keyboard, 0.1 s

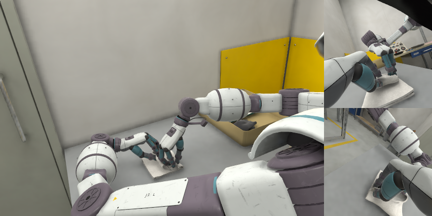R -7 665 821, 1 100 -1, -84 1 -54, 8, tips 21 38 154, 30 64 155, 6 70 155. L -79 649 861, 68 73 -2, -70 65 -32, 0, tips 22 -44 153, 31 -64 155, 8 -62 155. Base. Camera 704, -4 44 90, 100 8 0

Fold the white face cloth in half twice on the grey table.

R> x8 middle 0 -1 0
